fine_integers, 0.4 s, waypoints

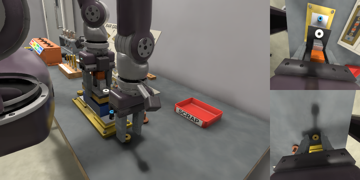R 298 -170 39, 0 1 -100, -100 -1 0, 40. L 297 6 88, 0 1 -100, 100 2 0, 56. Base. Camera 90 -442 317, 57 71 -42, 80 -60 6
29794,-16963,3853,-22271,22061,61,3966,29700,599,8833,-21974,-22355,-17,5596,0,0,0

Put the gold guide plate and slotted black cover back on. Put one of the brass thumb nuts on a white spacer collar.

29785,-16939,3862,-22335,22008,114,4020,29722,553,8829,-21944,-22462,13,4594,24,-88,3
